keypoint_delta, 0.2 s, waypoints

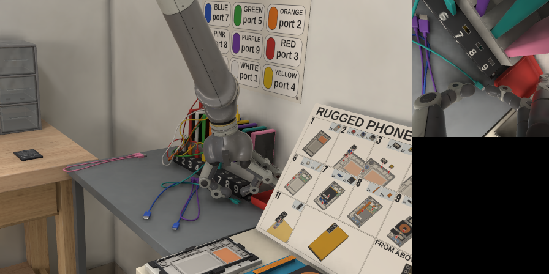R 91 451 1031, 21 96 19, 97 -19 -11, 19, tips 0 -22 158, 30 122 159, 0 20 160, -30 125 157. Base. Camera 473, 1 29 96, 100 -4 0

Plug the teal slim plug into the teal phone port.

R500511499496501501505499500t500499500i500503497m500501500r500500501 B500500500
